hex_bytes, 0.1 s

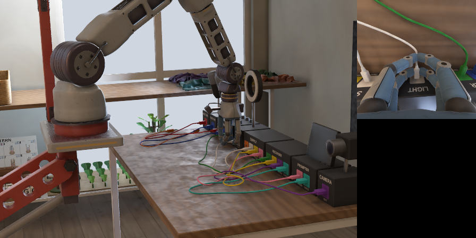R 164 491 1992, -3 100 7, -29 -7 95, 0, tips 18 -3 146, 18 7 146, -18 11 146, -18 -11 145. Base. Camera 527, -1 20 98, 100 3 0

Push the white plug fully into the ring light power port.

84580080680481B802FFF800800800800800800800800800800800800800800800
